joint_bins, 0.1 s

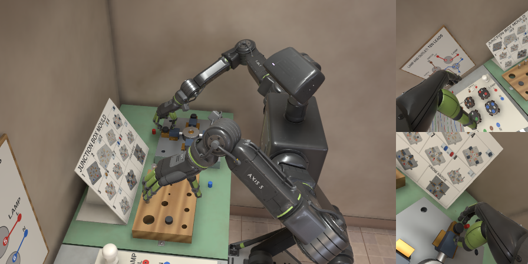R joints 108 69 -125 111 -121 43 -129, 491 -318 94, 0 -1 -100, 99 11 0, 35, tips 15 22 124, 24 72 125, 6 72 125, -10 40 66, -22 39 59. L joints 12 114 30 102 112 -88 23, 352 389 470, 0 0 -100, -100 0 0, 96, tips 15 12 123, 21 -106 124, 4 -106 125, -13 -107 122, -28 -104 102. Torso joints 421. Base. Camera 255 1013 1173, 5 -77 -63, -100 -9 3

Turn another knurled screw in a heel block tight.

128 129 128 128 130 127 125 92 128 128 128 128 128 128 128 128 128 128 128 128 128 128 128 128 128 128 128 128 128 128 255 128 128 128 128 128 128 128 128 128 128 128 128 128 128 128 128 128 128 128
